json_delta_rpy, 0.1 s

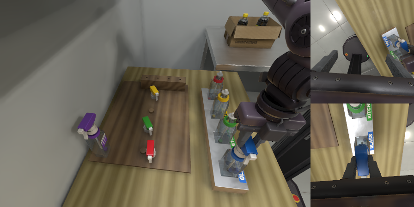R 411 -255 206, 0 0 -100, -55 83 0, 24. L 441 -51 385, 0 0 -100, 0 -100 0, 110. Base. Camera 723 -284 562, -52 -49 -70, -67 74 -2

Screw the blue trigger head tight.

{"right": {"grip": 0.38}}
